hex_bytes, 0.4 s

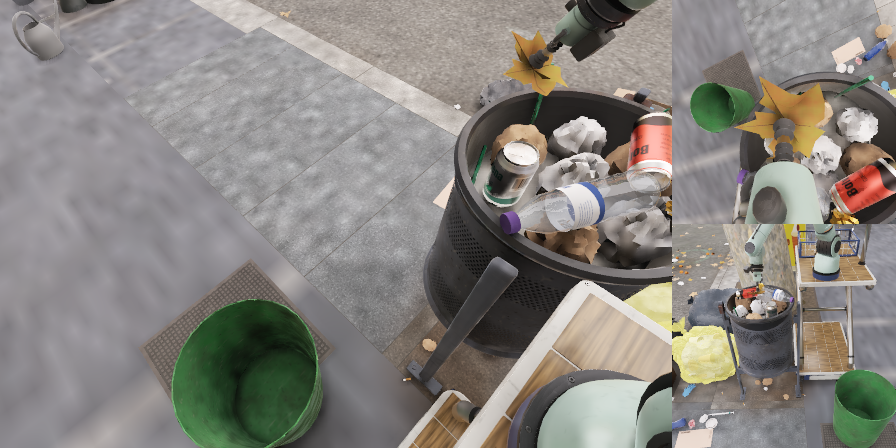R 274 325 489, -29 90 33, 82 6 57, 0. Camera 1368, -6 83 55, 100 7 0

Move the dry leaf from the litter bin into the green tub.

9433C684F9CFB0581BFFF
